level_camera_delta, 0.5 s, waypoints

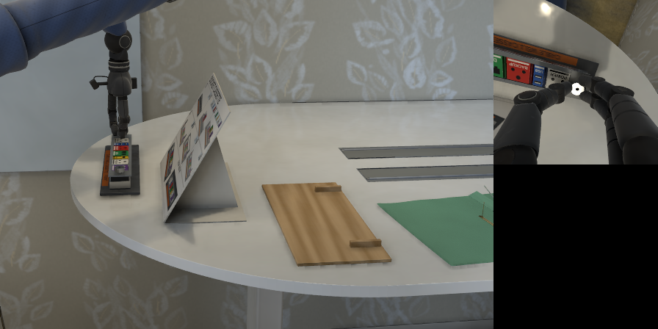R -358 606 2061, -1 100 1, -35 -1 94, 10, tips 0 -17 176, 15 13 177, -15 18 178. Base. Camera 1728, 1 32 95, 100 -2 0

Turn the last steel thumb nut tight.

R501500500500501500517t500488500i500513500m500510500 B500500500
